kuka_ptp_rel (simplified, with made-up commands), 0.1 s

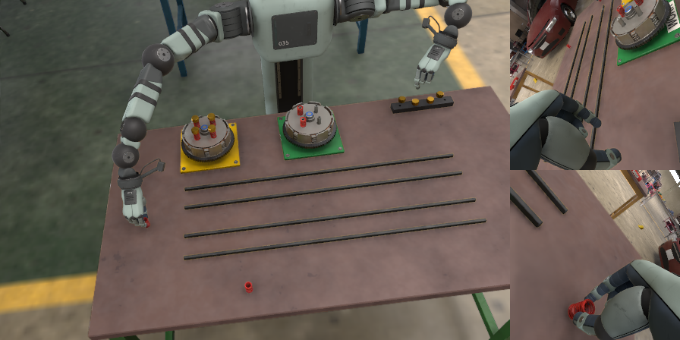R joints 106 46 33 46 20 -26 -60, 634 -515 28, 0 0 -100, 100 -6 0, 6, tips 13 25 104, 13 50 105, 6 37 55, -9 34 49. L joints 141 95 73 121 84 -26 -102, 356 348 160, 0 0 -100, -66 75 0, 20, tips 13 -17 105, 13 -62 105, 5 -36 62, -8 -34 55. Torso joints 663. Base. Camera 1333 -176 1052, -63 -1 -78, 10 99 -9

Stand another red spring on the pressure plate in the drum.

R: PTP_REL {A1 3.27, A2 0.76, A3 -0.86, A4 3.46, A5 1.27, A6 0.81, A7 -0.77}
R: GRIP(0.0)
R: SET_middle({middle_x 0.0, middle_y 0.6, middle_z -1.5})
R: SET_ring({ring_x 0.0, ring_y 0.9, ring_z -1.4})
